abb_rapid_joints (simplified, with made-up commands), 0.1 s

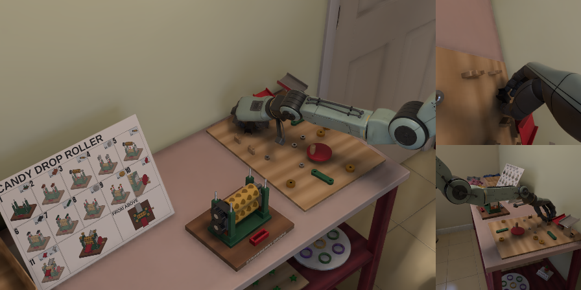R joints -8 29 54 -21 -31 -14, 818 47 31, 34 -43 -84, 89 43 14, 29, tips 18 31 148, 28 80 150, 5 80 149, -16 73 145. Torso joints 780. Base. Camera -197 1321 1358, 51 -56 -66, -74 -67 0
MoveAbsJ [-7.8,28.7,54.2,-21.5,-31.5,-13.8], v10, fine, tool0;
g_MoveTo 29.5;
Set_thumb [17.8,31.3,147.9];
Set_index [27.7,80.2,150.1];
Set_middle [4.7,79.5,149.4];
Set_ring [-15.9,73.3,145.1];
Set_torso [779.6];
Set_base [0.0,0.0,0.0];

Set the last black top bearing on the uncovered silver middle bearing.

MoveAbsJ [-7.6,28.8,54.6,-20.3,-32.2,-14.8], v50, fine, tool0;
g_MoveTo 32.9;
Set_thumb [18.9,27.5,148.0];
Set_index [27.7,80.6,150.1];
Set_middle [4.7,79.1,149.3];
Set_ring [-15.9,73.2,145.0];
